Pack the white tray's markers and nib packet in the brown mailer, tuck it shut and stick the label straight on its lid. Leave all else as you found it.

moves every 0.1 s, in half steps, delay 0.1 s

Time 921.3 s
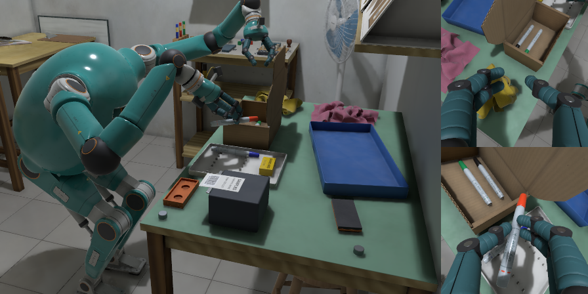C526 R509611527569570519558463427008t500488645i512511645m488514647e429615473 L535592613514577437402500478030t500524646i512477647m488477647e491593696

R528496549494466499500
R528498546494464499500
R528498546494464499500
R529500548493466500500
R532502548493466500500
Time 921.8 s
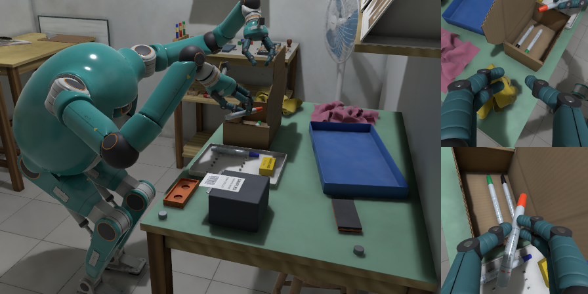C526 R516610540560572536578459453008t500488645i512511645m488514647e439614481 L535592613514577437402500478030t500524646i512477647m488477647e491593696

R532504548494466499500
R532506548494466499500
R533508550494466499500
R533506550494466499500
R530506545493468500500
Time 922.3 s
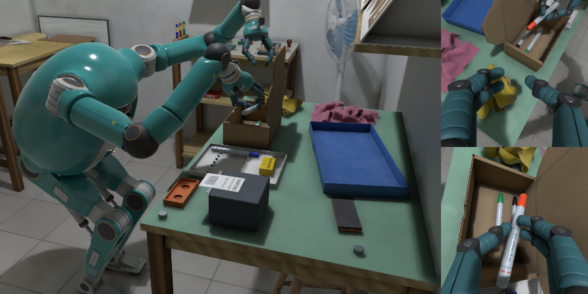C526 R526611556544574551589457487008t500488645i512511645m488514647e452612495 L535592613514577437402500478030t500524646i512477647m488477647e491593696

R518504527494480499500
R506502508
hold
hold
hold
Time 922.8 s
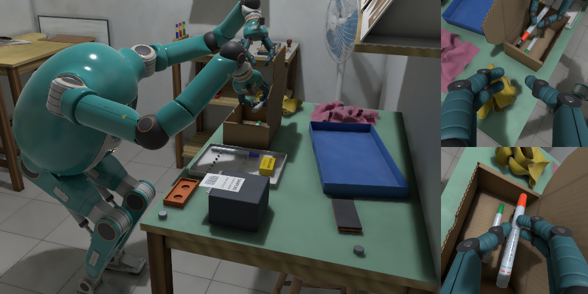C526 R529612561538576553590456499008t500488645i512511645m488514647e455610498 L534592613514577437402500479030t500524646i512477647m488477647e491593696

hold
R502528499
R504556499
R503568501
R501564502
R500550500e489524491
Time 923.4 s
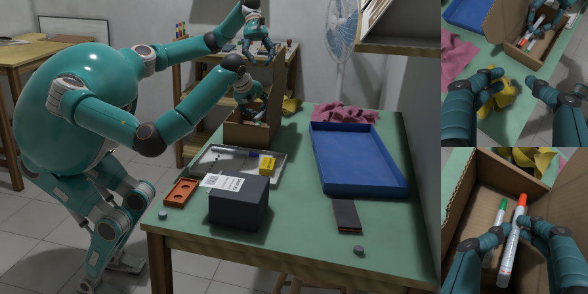C526 R530622561538576553590456499008t500488645i512511645m488514647e453617497 L535592613514577437402500478030t500524646i512477647m488477647e491593696

R500532500
R500516500
R500506500
hold
hold
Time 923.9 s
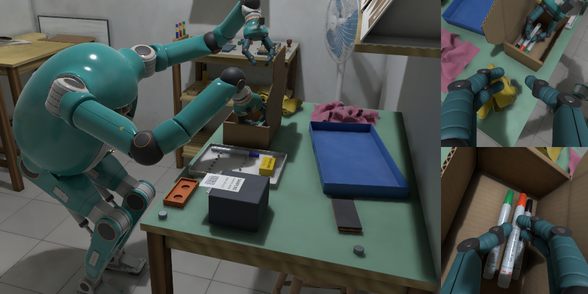C526 R530629561538576553590456499007t500489645i512511645m488514647e452621496 L534592613514577437402500478030t500524646i512477647m488477647e491593696

hold
hold
Rt500501500m500498499
Rt500499500m500499500
Rt500498500i500502500m500501500
Rt500496500i500503500m500502500
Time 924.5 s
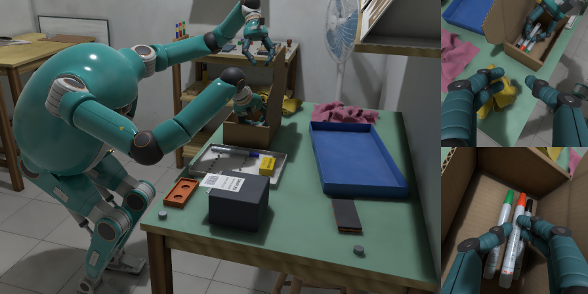C526 R530629561538576553590456499007t500489645i512511645m488515647e452621496 L535592613514577437402500478030t500524646i512477647m488477647e491593696

Rt500495500i500505500m500504499
Rt500490501i500508500m500507499
Rt500487502i500507501m500505500
Rt500486502m500503500
Rt500486502i500503501
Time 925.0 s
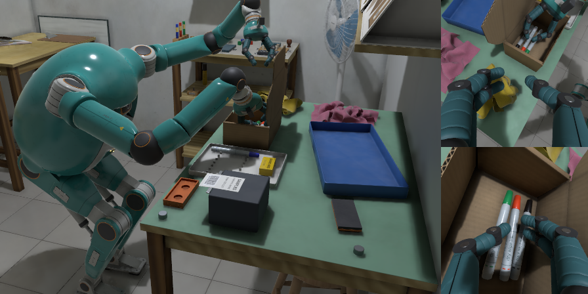C526 R530629561538575554590456499020t500484644i512519646m488521647e452620496 L534592613514577437402500478030t500524646i512477647m488477647e491593696

Rt500487503
R499504498t500487503
R499500498
R499474498t500488503
R498432497499502503500t500491503
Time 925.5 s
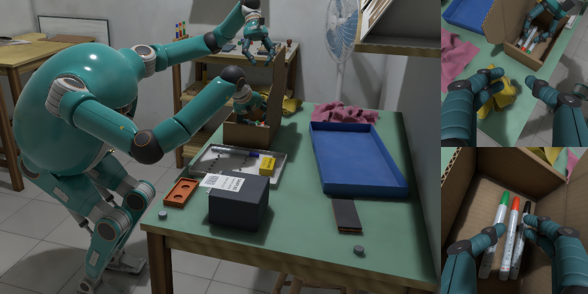C526 R530628561538576553590456499030t500475645i512521646m488521647e452619496 L534592613514577437402500478030t500524646i512477647m488477647e491593696

R493414490501510504500t500500501
R484436479501522509500t500507499
R478464471503530512500t500509498
R476480468504532514500
R476488471503534515500
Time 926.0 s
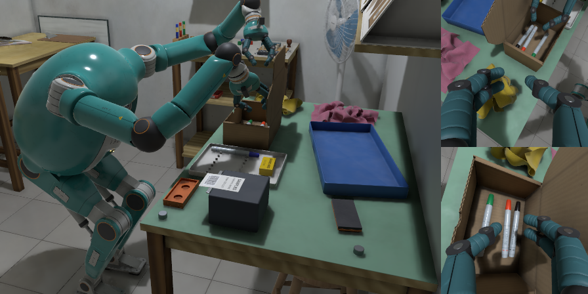C526 R526612556541578548591463482029t500475646i512521646m488521647e452610494 L535592613514577437402500479030t500524646i512477647m488477647e491593696

R477494469503534515500t500501500
R477494469503532515500
R477496469504532517500
R478496471504532517500
R480498470503532515500
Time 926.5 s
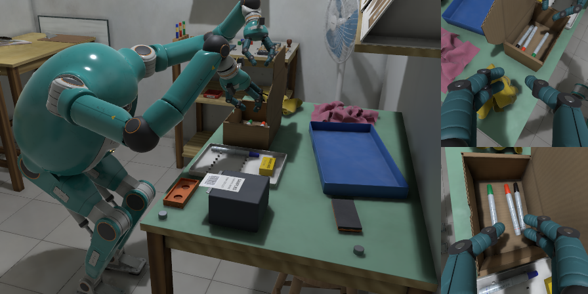C526 R520611548542582538586476456027t500477645i512521646m488521647e449608490 L535592613514577437402500479030t500524646i512477647m488477647e491593696

R480498470503532515500
R480500470501534516500
R481500472501534516500e488478486
R481502472503532515500e481470479
R483502471503532515500e483474482
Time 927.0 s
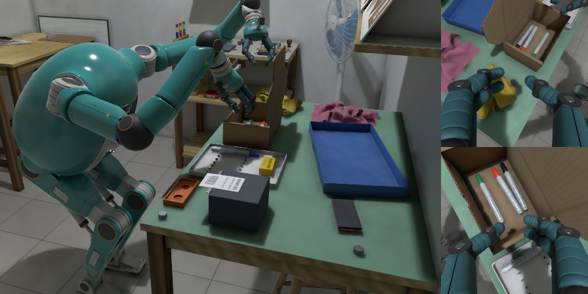C526 R515610539540588526570489430027t500477645i512521646m488521647e446605486 L535592613514577437402500478030t500524646i512477647m488477647e491593696

R484502472503532515500e487480487
R484504472503532515500e483474485
R484506472503532515500e483474485
R487508473503534515500e489482491
R489508476503534515500e486478490
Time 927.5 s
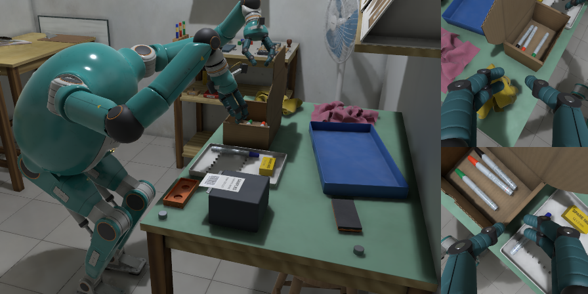C526 R510612531534592517546500411027t500477645i512521646m488521647e442598482 L534592613514577437402500479030t500524646i512477647m488477647e491593696

R490510478503532515500e492476496
R492512477503532515500e492484496
R496516479503532515500e497484499
R500516481503532515500e498482501
R503518486503532515500
